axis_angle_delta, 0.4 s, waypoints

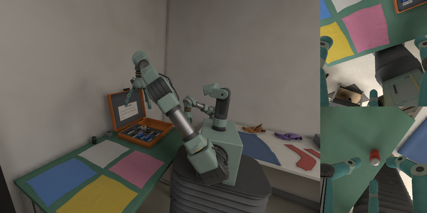R 245 -481 87, 0 1 -100, -98 19 0, 49, tips 0 -33 147, 28 16 147, -28 16 146. L 452 -1 396, 0 0 -100, 0 -100 0, 142, tips 0 82 147, 71 -41 147, -71 -41 147. Base. Camera 92 736 622, 30 -91 -28, -95 -32 4

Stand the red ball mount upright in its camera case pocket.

right position: -0.3 -0.3 -4.4; rotation: -0.43 -0.16 0.89 0.8; gripper: 5.0; thumb: 0.0 0.0 0.0; index: 0.0 0.0 0.0; middle: 0.0 0.0 0.0
left position: 0.1 0.1 0.0; rotation: -0.26 0.95 -0.18 0.1
base: 0.0 0.0 0.0
